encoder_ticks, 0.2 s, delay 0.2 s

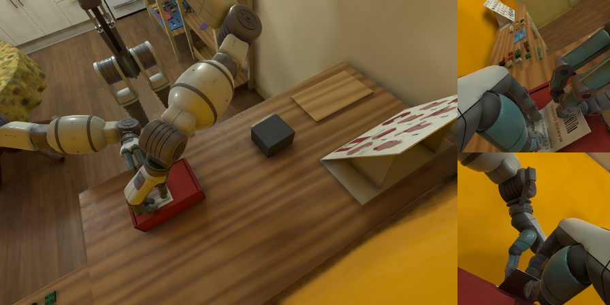R joints 31 42 -81 109 -78 -83 113, 551 -111 112, 93 -4 -38, 37 -7 92, 5, tips 21 43 153, 30 69 154, 5 69 154. L joints 60 22 -69 88 71 -59 -27, 625 -114 95, 0 1 -100, -15 99 1, 18, tips 21 -38 153, 30 -77 155, 6 -77 154. Torso joints 562. Base. Camera 952 35 688, -49 18 -85, 50 86 -11
2406,2525,1125,3288,1163,1109,3335,5,21,43,153,30,69,154,5,69,154,2729,2303,1263,3050,2851,1378,1735,18,21,-38,153,30,-77,155,6,-77,154,562,0,0,2048

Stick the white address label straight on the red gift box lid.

2409,2526,1127,3290,1164,1111,3334,24,22,33,153,30,76,154,6,77,154,2723,2302,1262,3042,2849,1388,1725,18,20,-41,152,30,-79,155,6,-78,155,560,0,0,2048
